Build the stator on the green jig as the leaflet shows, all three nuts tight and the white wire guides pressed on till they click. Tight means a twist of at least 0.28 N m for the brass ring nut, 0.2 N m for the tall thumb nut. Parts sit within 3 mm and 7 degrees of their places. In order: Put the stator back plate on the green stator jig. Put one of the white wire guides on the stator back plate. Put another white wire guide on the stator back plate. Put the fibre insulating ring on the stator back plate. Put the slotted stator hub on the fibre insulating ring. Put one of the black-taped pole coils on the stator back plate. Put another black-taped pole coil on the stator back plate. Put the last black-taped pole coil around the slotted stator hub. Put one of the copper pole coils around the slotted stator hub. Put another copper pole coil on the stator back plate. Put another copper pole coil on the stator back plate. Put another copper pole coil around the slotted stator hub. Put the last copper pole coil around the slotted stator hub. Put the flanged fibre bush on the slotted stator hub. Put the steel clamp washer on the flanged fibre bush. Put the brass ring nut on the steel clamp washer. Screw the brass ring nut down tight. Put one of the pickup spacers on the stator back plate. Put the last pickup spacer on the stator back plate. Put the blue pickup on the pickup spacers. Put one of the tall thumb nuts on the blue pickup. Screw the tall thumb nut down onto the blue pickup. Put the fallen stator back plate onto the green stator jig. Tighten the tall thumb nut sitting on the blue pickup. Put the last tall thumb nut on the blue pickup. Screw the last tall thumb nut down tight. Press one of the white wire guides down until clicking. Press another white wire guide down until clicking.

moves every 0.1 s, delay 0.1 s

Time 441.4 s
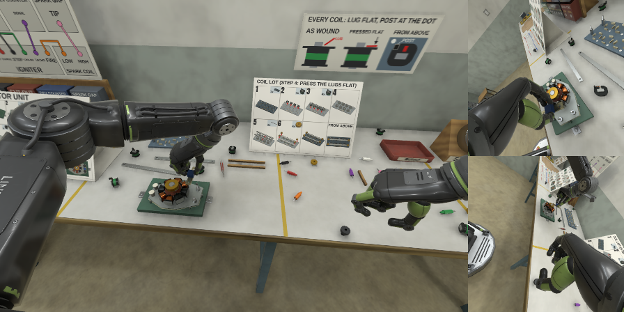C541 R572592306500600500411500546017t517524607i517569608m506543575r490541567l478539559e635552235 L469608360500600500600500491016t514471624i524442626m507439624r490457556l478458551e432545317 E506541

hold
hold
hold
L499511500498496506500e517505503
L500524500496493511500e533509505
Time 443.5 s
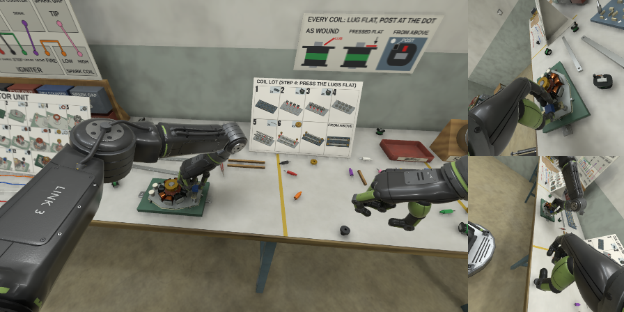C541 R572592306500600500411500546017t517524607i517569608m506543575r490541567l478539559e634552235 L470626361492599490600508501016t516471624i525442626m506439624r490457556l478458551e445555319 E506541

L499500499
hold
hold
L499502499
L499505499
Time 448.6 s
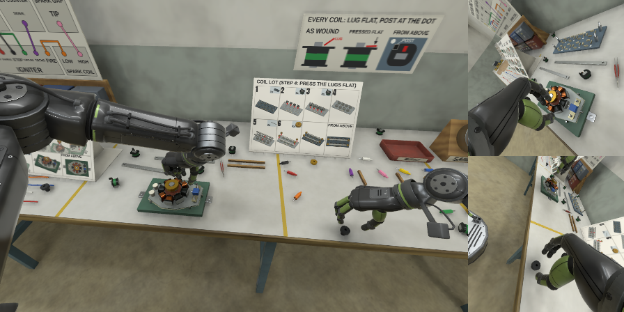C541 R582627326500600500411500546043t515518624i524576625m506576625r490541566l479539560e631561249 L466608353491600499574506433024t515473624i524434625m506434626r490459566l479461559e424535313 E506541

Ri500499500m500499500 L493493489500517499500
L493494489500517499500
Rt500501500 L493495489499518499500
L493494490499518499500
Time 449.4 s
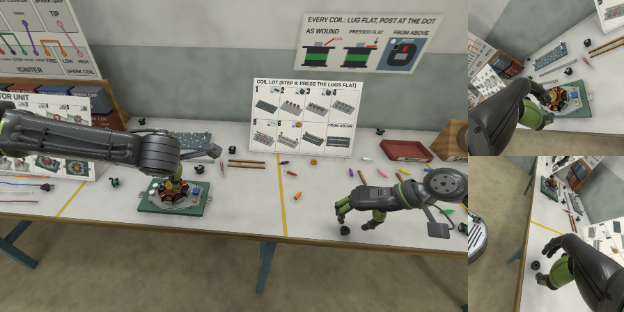C541 R583627326500600500411500546041t515518624i523575625m506575625r490541566l478539560e631561249 L461604344494600503527505404024t515473624i524434625m506434626r490459566l479461560e402532302 E506541

L493495489499518499500
L493494489499518499500
L493494490499518499500e478502477
L493495490500518499500e481502477
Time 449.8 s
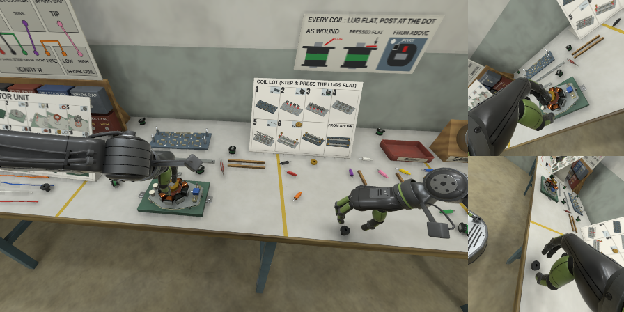C541 R583627326500600500411500546041t515518624i523575625m506575625r490541566l478539560e632561249 L459601340496600503499503400024t515473624i524434625m506434626r490459566l479461560e391533293 E506541

L494494489500518499500e480506476
L493494489499518499500
L493494490499518499500
L493494490499518500500
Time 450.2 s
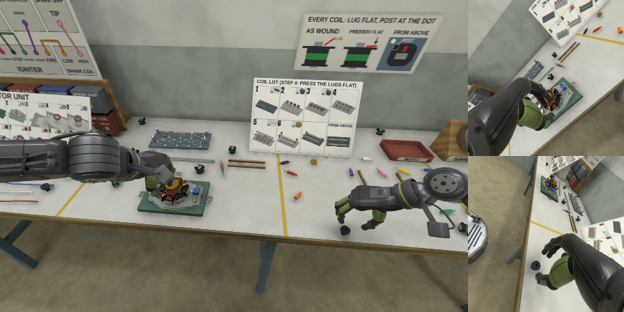C541 R583627326500600500411500546041t515518624i523575625m506575625r490541566l478539560e632561250 L456599336498600504472503404024t515473624i524434625m506434626r490459566l479461560e382535282 E506541

L494495489499518500500
R500499499500499500500 L494495489499518500500
L493495489499518500500
L493494490499518499500
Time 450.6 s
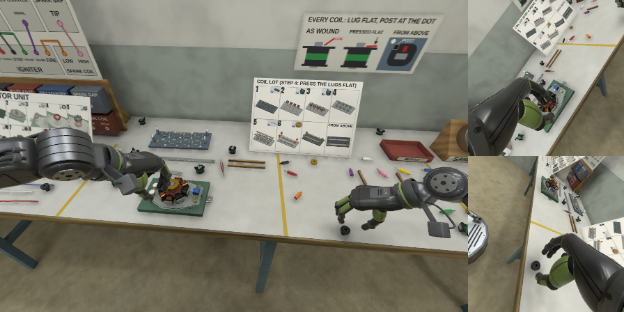C541 R583627326500600500411500545041t515518624i523575625m506575625r490541566l478539560e632561250 L454597331499600503447502415024t515473624i524434625m506434626r490459566l479461560e376540273 E506541

L494494490499519499500
L494494489499519500500
L494495489499518500500
L494495489498518500500
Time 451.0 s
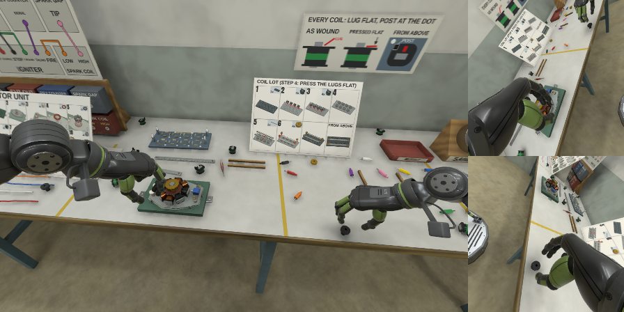C541 R583627326500600500411500545041t515518624i523575625m506575625r490541566l478539560e632561250 L451595327500600502425502434024t515473624i524434625m506434626r490459566l479461560e372543266 E506541

L494495490499518501500
L494494490499519501500
L494494489499519500500
L495495490499517500500
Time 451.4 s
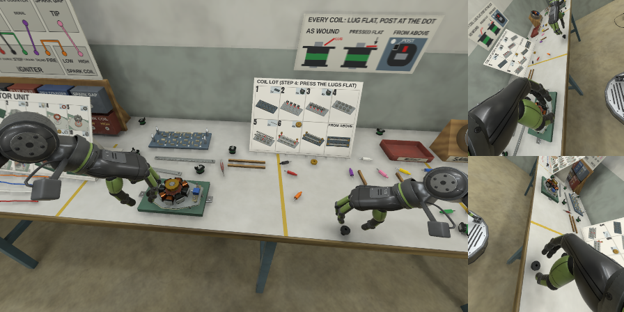C541 R583627326500600500411500545041t515518624i523575625m506575625r490541566l478539560e632561250 L449593323500600501410500457024t515473624i524434625m506434626r490459566l479461560e371545263 E506541

L495496492499513500500
L497497494499509500500
hold
hold
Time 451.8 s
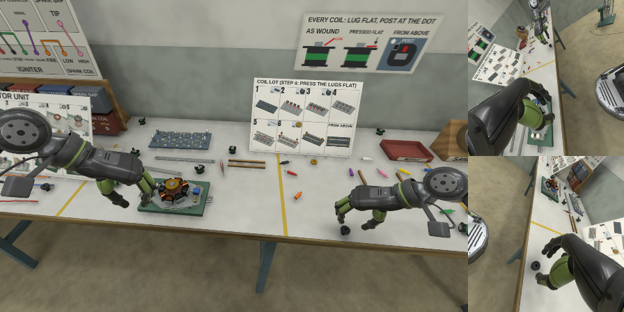C541 R583627326500600500411500545041t515518624i523575625m506575625r490541566l478539560e632561250 L447591320500600500404500474024t515473624i524434625m506434626r490459566l479461560e371546263 E506541

L500499499
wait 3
R500499500
hold
hold
R500498499
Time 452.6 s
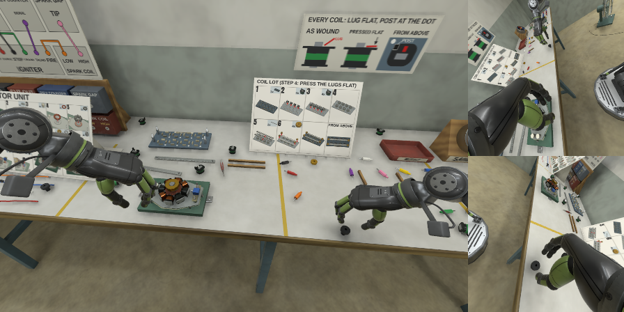C541 R583627326500600500411500545041t515518624i523575625m506575625r490541566l478539560e632561250 L447591320500600499404500474024t515473624i524434625m506434626r490459566l479461560e371546263 E506541

hold
R499499499
R496504500500496500500
R494508500500492500500
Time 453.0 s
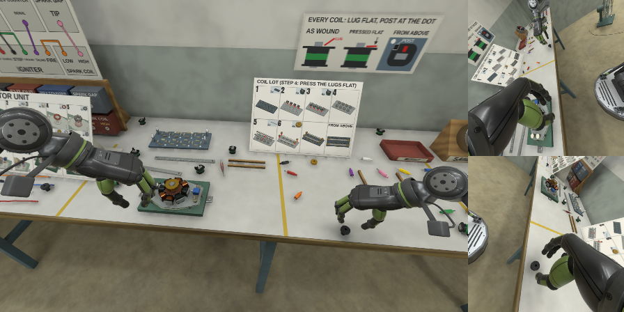C541 R582627326500600500410500544041t515518624i523575625m506575625r490541566l478539560e632561250 L447591320500600499404500474024t515473624i524434625m506434626r490459566l479461560e371546263 E506541

R496512501500494499500
R498515500e498501505
R499517499
R500514499
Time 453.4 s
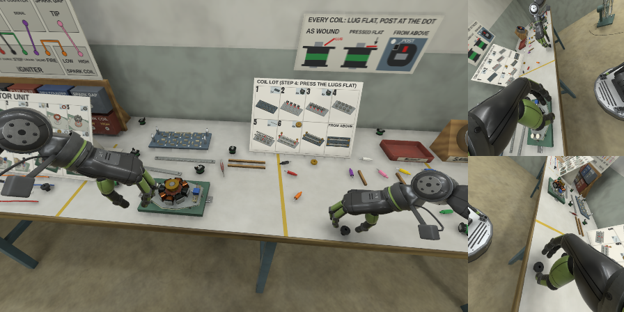C541 R581633327501600500407501538041t515518624i523575625m506575625r490541566l478539560e630563254 L447592320500600499404500474024t515473624i524434625m506434626r490459566l479461560e371546263 E506541

R500511498
R500507499
hold
hold
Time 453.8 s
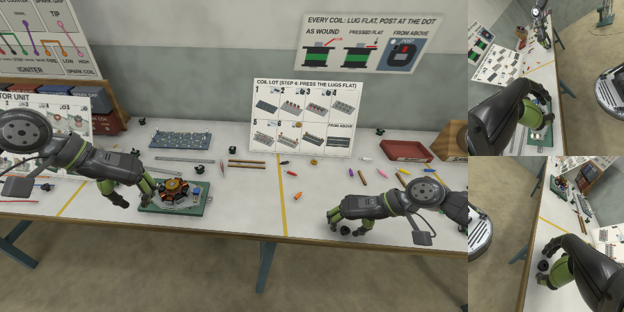C541 R581638327500600500407501538041t515518624i523575625m506575625r490541566l478539560e630565255 L447592320500600499404500474024t515473624i524434625m506434626r490459566l479461560e371546263 E506541

R500499499t500504500i500495500m500495500
hold
Rt500504500i500495500m500495500
Rt500504500i500495500m500495500
